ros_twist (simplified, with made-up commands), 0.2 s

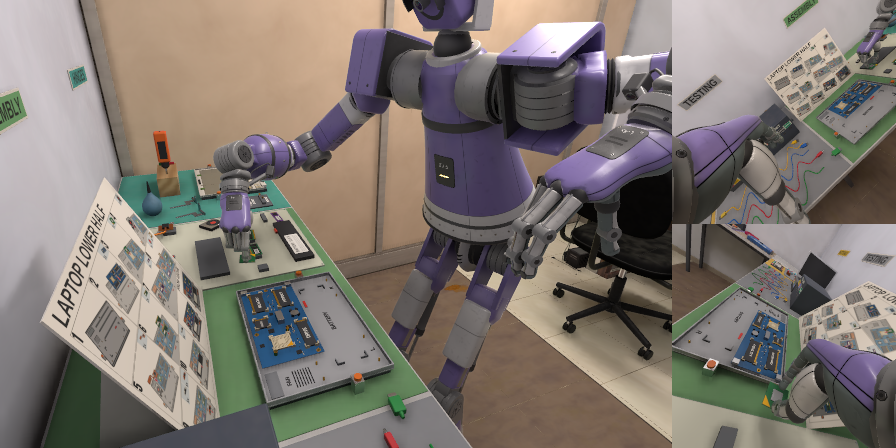R 434 -224 80, -1 0 -100, 50 86 0, 10, tips 15 29 124, 16 61 126, 7 45 63, -10 43 56. L 324 381 317, 0 0 -100, -90 44 0, 96, tips 15 12 123, 21 -106 124, 4 -106 125, -13 -107 122. Base. Camera 748 538 528, -54 -72 -43, -80 60 -1

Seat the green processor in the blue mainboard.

right_twist: {linear: {x: 0.029, y: 0.130, z: -0.002}, angular: {x: 0.03, y: 0.05, z: -0.77}}
right_gripper: {position: 0.000}
right_thumb: {thumb_x: 0.000, thumb_y: 0.000, thumb_z: 0.000}
right_index: {index_x: 0.000, index_y: 0.000, index_z: 0.000}
right_middle: {middle_x: 0.000, middle_y: 0.000, middle_z: 0.000}
right_ring: {ring_x: 0.000, ring_y: 0.000, ring_z: 0.000}
left_twist: {linear: {x: 0.000, y: 0.000, z: 0.000}, angular: {x: 0.00, y: 0.00, z: 0.00}}
left_gripper: {position: 0.096}
left_thumb: {thumb_x: 0.000, thumb_y: 0.000, thumb_z: 0.000}
left_index: {index_x: 0.000, index_y: 0.000, index_z: 0.000}
left_middle: {middle_x: 0.000, middle_y: 0.000, middle_z: 0.000}
left_ring: {ring_x: 0.000, ring_y: 0.000, ring_z: 0.000}
cmd_vel: {linear: {x: 0.000, y: 0.000}, angular: {z: 0.00}}
